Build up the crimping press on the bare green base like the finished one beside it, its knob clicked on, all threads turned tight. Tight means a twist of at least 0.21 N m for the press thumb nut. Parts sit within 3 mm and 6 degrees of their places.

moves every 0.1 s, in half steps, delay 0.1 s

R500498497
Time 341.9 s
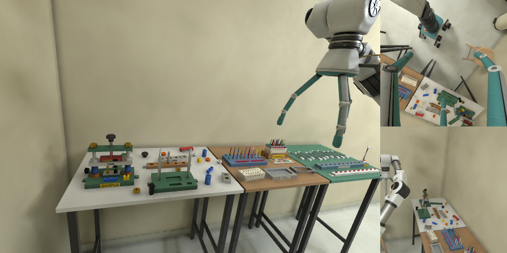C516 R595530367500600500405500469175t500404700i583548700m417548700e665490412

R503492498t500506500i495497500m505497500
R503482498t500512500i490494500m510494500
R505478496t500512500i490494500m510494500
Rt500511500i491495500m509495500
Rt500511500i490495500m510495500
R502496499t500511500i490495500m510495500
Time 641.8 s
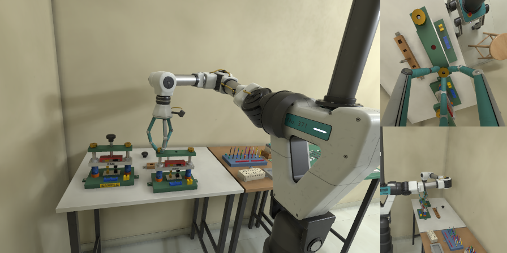C516 R481585436500600500442500419024t500482699i515510699m484509699e548507493

R503496498501458502500t500498500i501500500m499501500
R503498498500422500500t500498500i501500499m498501499
R503498498500388500500t500497499i502500499
R503498498500364500500t500497500i502501499m497501500
R503498498500352500500t500498500i502501500m498501500e507504503
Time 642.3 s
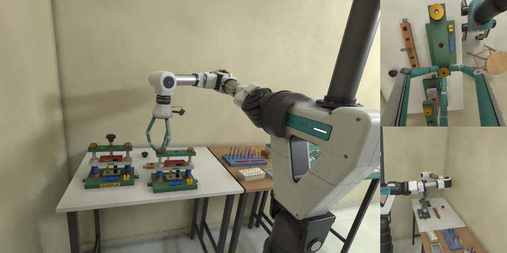C516 R481584436500600500484500401030t500478699i518511699m482511699e548507493

R503498498500348500500m498501500
R503498498500346500500t500499500i501500500
R502498499500346500500i501500500
R500498497500346500500m499500500
R502498496500346500500
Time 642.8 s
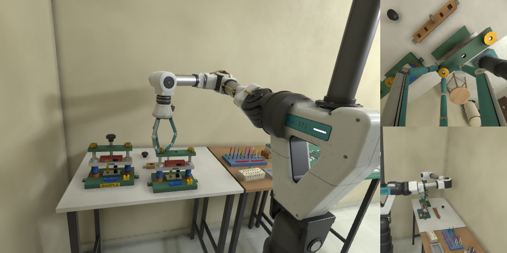C516 R481585436500600500577500436035t500476699i520512699m480512699e548508493

R502498496500346500500
R503496498500346500500e504506502
R503496498500346500500
R502496499501346502500
R502498499501346502500
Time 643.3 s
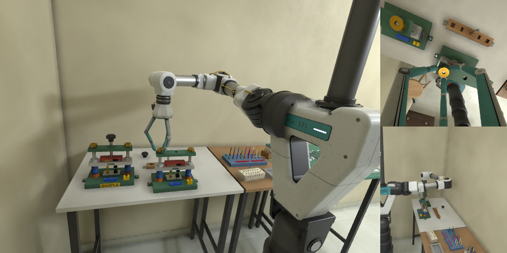C516 R481585436500600500594500535035t500476699i520512699m479512699e548510494

R502498499500346500500
R503498498500346500500
R503498498500346500500
R503496498500346500500
R503496498500346500500e503506500
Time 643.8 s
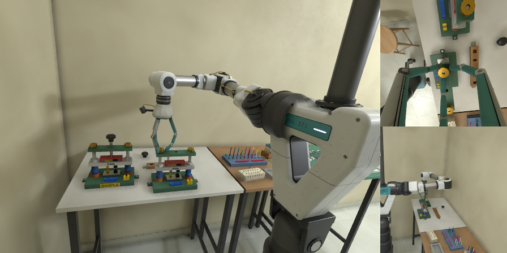C516 R481585436500600500516500599035t500476699i520512699m479512699e548510494

R503496498500348500500
R502498499500348500500
R502498499500346500500
R503498498500346500500
R502498496500346500500
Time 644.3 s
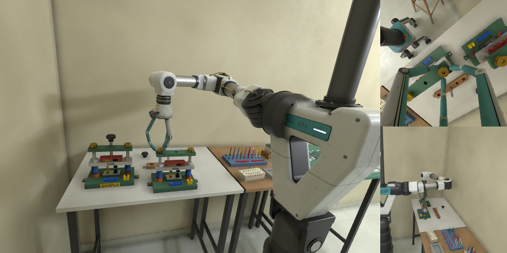C516 R481585436500600500422500563035t500476699i520512699m479512699e548511494

R500496497500346500500
R502496499500354500500t500502500i499499500m502499500
R502496499500396500500t500504500i497498500m504498500
R503498498501448502500
R503498498501504502500t500504500i497498500m504498500
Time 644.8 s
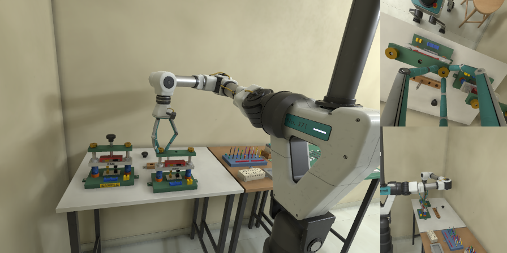C516 R481585436500600500403500476030t500479699i519511699m481511699e548511494

R503498498500546500500t500504500i497498500m504498500
R503498498500590500500t500499500i497498500m504498500e503502500
R502498499500624500500t500502499i497498499m503497499
R503498498500646500500t500508497i490495496m509492496
R503496498500656500500t500512497i488494496m511489495
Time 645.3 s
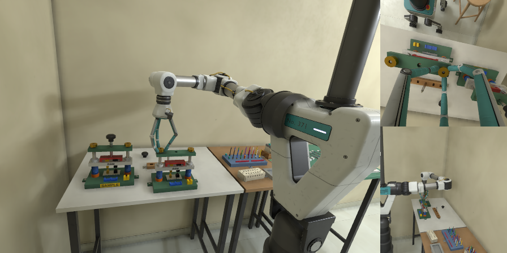C516 R481585436500600500402500522026t500480699i517509699m485511699e548511494

R503496498500660500500t500511497
R503496498500662500500
R503496498500662500500m510488495
R502496496500664500500
R502496496501664502500i488493496e507496503
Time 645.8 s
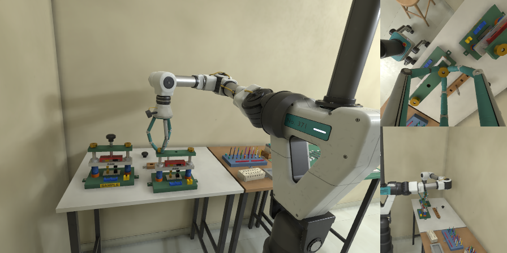C516 R481585436500600500474500597024t500481699i515509699m485510699e548510494

R502496496501664502500t500511497m511488495
R502496496501662502500i489493496
R502496496500662500500m511487495
R500496497498662501500t500512496i488491495m513486494
R500496497500664503500t500514496i486490494m515485493
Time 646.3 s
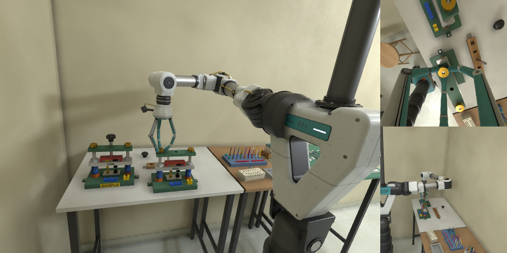C516 R481585436500600500575500566023t500481699i515510699m485510699e548509493

R500496497501664502500i485490494m516484493e506494501
R500496497500664500500
R500496497500662500500
R502496499500662500500
R502496499501662502500e506496501
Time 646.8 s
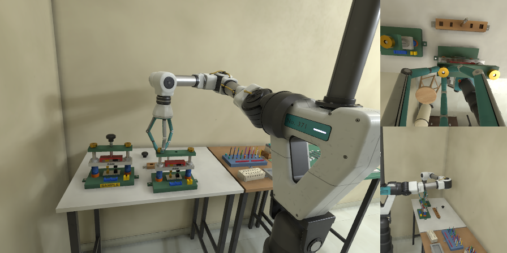C516 R481585436500600500592500461023t500482699i515509699m485510699e548508493

R502496499501664502500m515484492
R502496499500664500500
R500496500500664500500
R500494500500662500500
R502494499500656500500
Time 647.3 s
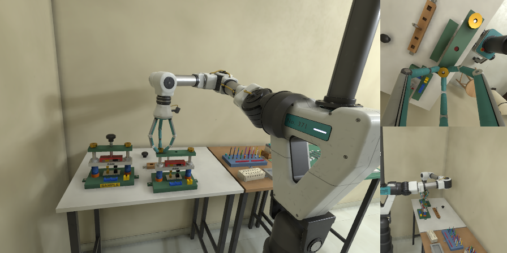C516 R481585435500600500506500400023t500482699i515509699m485509699e548508493

R503494500500622500500
R503494500500580500500t500515495i486489494m514483492
R503494500500542500500
hold
hold
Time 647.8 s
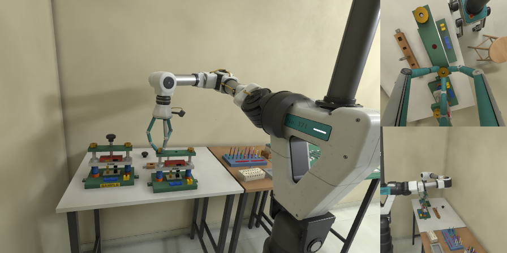C516 R481585435500600500443500418023t500481699i515509699m485509699e548507493

hold
hold
hold
R503494500501496502500t500507498i493495498m507492497
R503494500501490502500t500499500i500500501m500500501
R503496500500476500500i501500500m499500500
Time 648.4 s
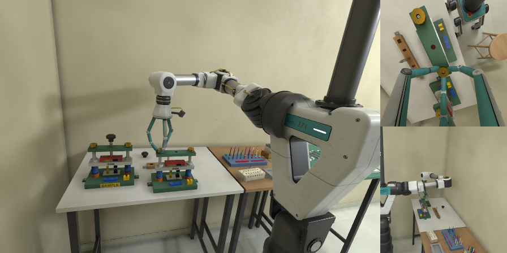C516 R481585436500600500443500418025t500481699i515510699m484509699e549506493

R503496500500456500500t500498500i501500500m499500500
R503498498502422499500t500498500i501500499m498500499
R503498498502388499500t500497500i502500499m498501499e502506503
R503498498500364500500t500499500
R503498498500352500500
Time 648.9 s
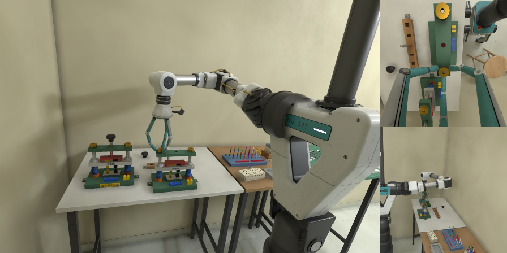C516 R481585436500600500494500400031t500477699i518511699m482511699e548507493

R503498498500348500500t500499500i502501500m498501500
R503498498500348500500i502501501m498501501e500508500
R503498498500346500500m498501501
R502498499500346500500
R502498499501346502500
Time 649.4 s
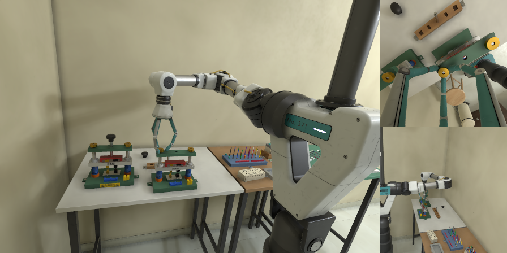C516 R481585436500600500583500444035t500476699i521512700m479512699e548509493

R503498498501346502500
R502498496500346500500
R503496498500346500500
R500496497500346500500
R502496499500348500500e504506502
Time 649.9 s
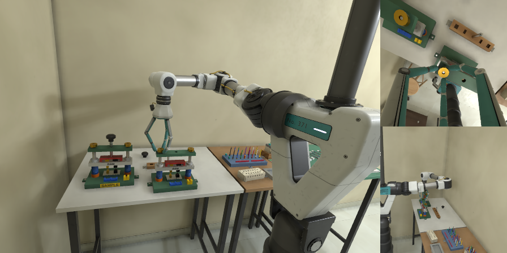C516 R481585436500600500589500545035t500476699i521512700m479512700e548509493

R503498498500348500500
R503498498500346500500
R503498498500346500500
R502496499500346500500
R502496499500346500500
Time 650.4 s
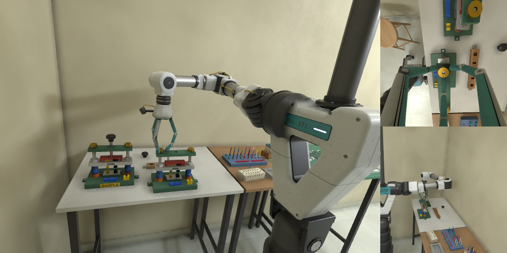C516 R481585436500600500506500600035t500476699i521512700m479512700e548510494

R502496499500346500500
R502496496500346500500
R502498496500346500500
R502498496500346500500e504506502
R502498499500346500500
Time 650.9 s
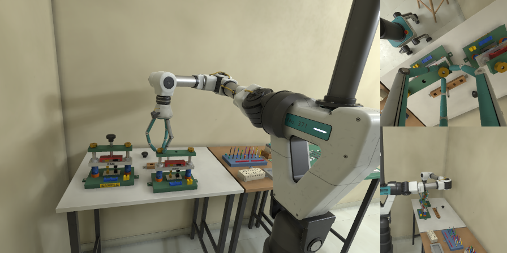C516 R481585436500600500416500554035t500476699i521512700m479512700e548511494

R503496498500346500500
R503498498500356500500t500501501i498498500m502499500
R503498498500398500500t500504501i496497500m504498500
R502498499500450500500i496497500m504498500
R502496499500504500500t500506500i495498500m504497500
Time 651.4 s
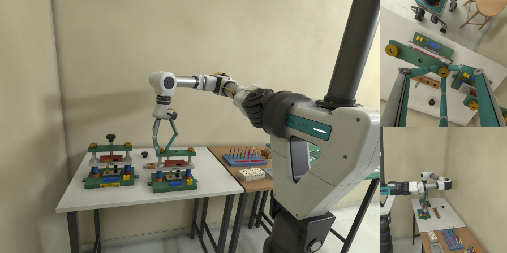C516 R481585436500600500403500475028t500480700i518510700m482510700e548511494

R502496499500544500500t500506500i499500500m504497500
R503496498500588500500t500501500m501500500
R503498498500622500500t500506497i492495497m507495497
R502498496500646500500t500511496i485492495m512491495
R502498496500656500500t500512496i485492495m513490495e507498503
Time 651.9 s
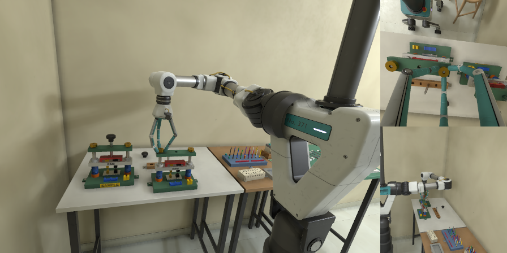C516 R481585436500600500405500532024t500482699i517509699m484510699e548510494

R502496496501662502500
R500496497501662502500m513492495
R500496497501664502500
R502496499500664500500
R502496499498664501500t500513496i485491494m515491494
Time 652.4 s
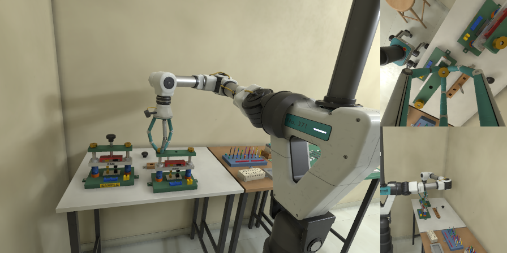C516 R481585436500600500486500599024t500482699i516509699m484509699e548510494

R502496499498662501500t500514495i483490493m517490493e507494500
R502496499501662502500t500516495i481489493m519489493
R502496499501662502500
R502496499500664500500
R502496499500664500500m519489492
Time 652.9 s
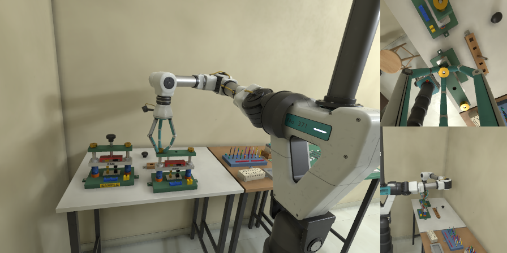C516 R481585435500600500582500557023t500483699i516509699m484509699e548510494

R503496500500664500500
R503496500500662500500
R503496500500662500500e504496499
R503496500500660500500
R503496500500642500500
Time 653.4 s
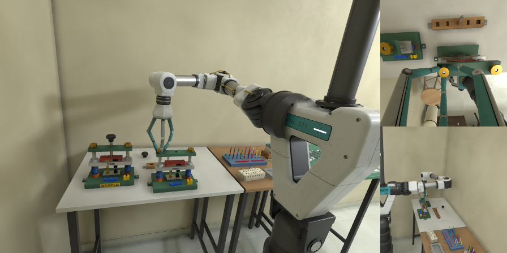C516 R481585436500600500588500452023t500483699i516509699m485509699e549509493

R504496499500620500500
R504496499500602500500
R503496498500594500500
R503496498500590500500
R503496498500590500500
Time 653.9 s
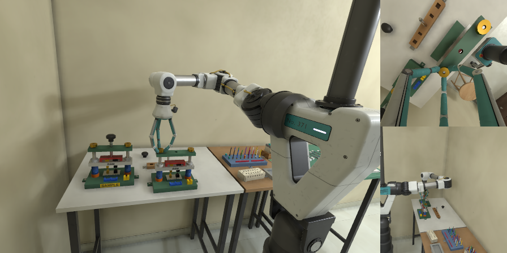C516 R481585436500600500532500405023t500483699i517509700m486510699e549508493

R504494499500588500500
R506494498500584500500t500514495i479491492m516486493
R506496498500562500500
Ri477493491m514485493
hold
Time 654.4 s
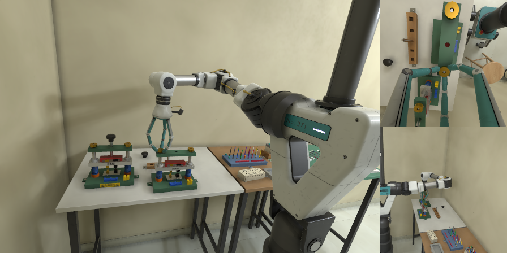C516 R480585436500600500483500401023t500483699i519507700m488511699e549507493

R503496498500498500500i476494492m513485494
hold
Ri475495492m512484494
hold
hold
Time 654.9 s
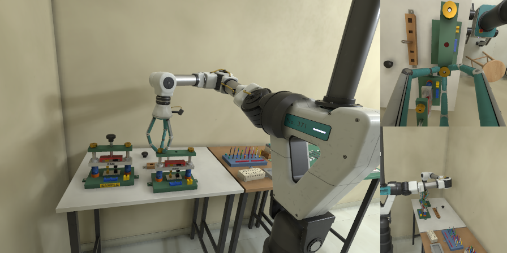C516 R480585436500600500484500401023t500483699i518508699m487509699e549507493

R505496496500508500500
R505496496500516500500t501522492i463488485m524481488
R506496495500522500500t501530488i454483478m534475481
R508496494500526500500t501531487i453483477m534475480
R508496494500526500500t501530487
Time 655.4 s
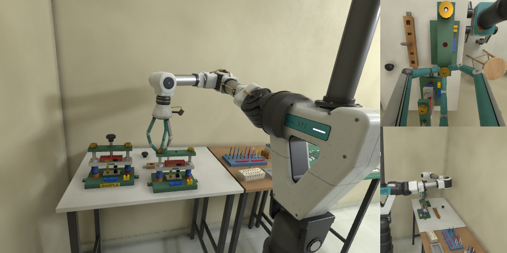C516 R480585436500600500475500403021t500484698i518508699m487508698e549506493

R507496493500526500500t501530488i454484478
R507496493500522500500
R507496493500518500500
R507496493500514500500
R503496498500498500500t501530488i453485478
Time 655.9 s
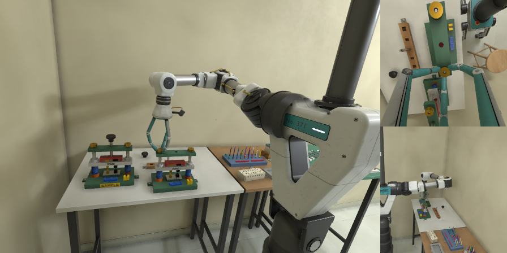C516 R480585436499600500463500407021t500484698i518508699m487509698e549506493

hold
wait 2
Rt501529488i452485477
Rt501521492i467486486m524481488
Rt500506498i489497497m507494497
Rt500499500i501500500m499500500
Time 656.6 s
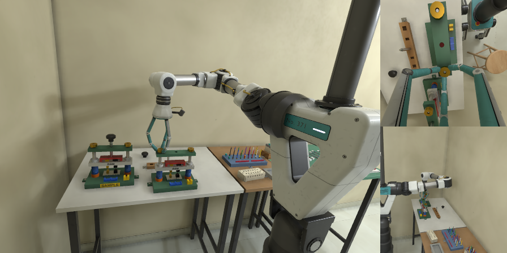C516 R480585436500600500466500406022t500484698i519508699m487509698e549506493

Rt500499500i501501500m499501500
Rt500499500i501501500m499500500
Rt500498500i501502500m499500500
R502496496t500495500i503503500m495502500
Rt500494500i502503500m493502500
Rt500495501i500502500
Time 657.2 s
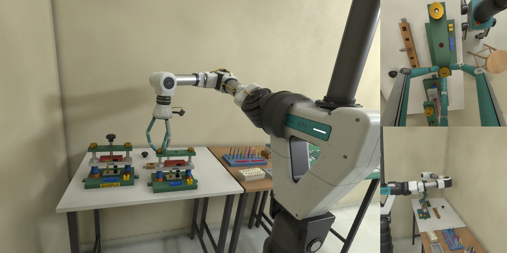C516 R481585436500600500465500406035t500477699i523512700m481512699e549506493

Rm498501501
hold
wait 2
R503474500
R503456508500498500500t500503500i497499500m503498500
R509462543500492500500t500505500i495497500m505497500
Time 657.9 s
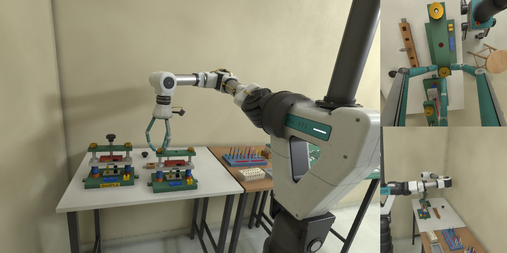C516 R481584436499600500465500406038t500475700i522512700m479513700e550505493

R515490583500482500500t500505500m505497500
R519520622500470500500t500503499i496498499m504497499
R522538644501460502500t500512496i485491494m515491494e591452496
R523546656501456502500t500503499i496498499m504497499e581468496
R523552656503454500500t500508498i490494497m510494497e568484498
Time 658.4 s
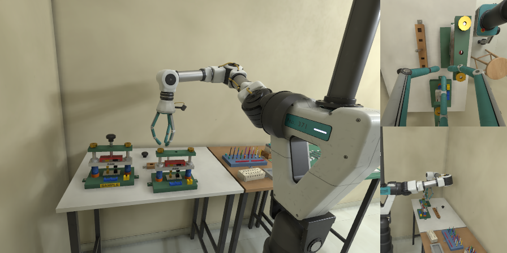C516 R483584455500600500481499402010t500486697i509505696m491505697e565495493

R523560634503460500500t500494502i508505503m491505503
R518568603503468500500t500495502
R511566563
R505558531500490500500
R504542509
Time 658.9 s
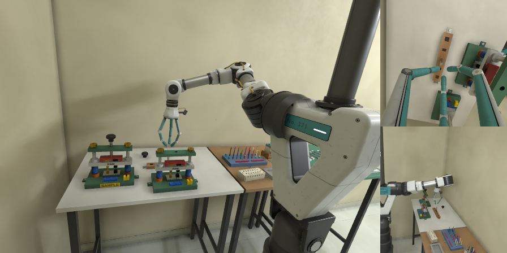C516 R486597478500600500504500400024t500481699i516509699m484509699e570495493

R503526500
R502512499
hold
hold
hold
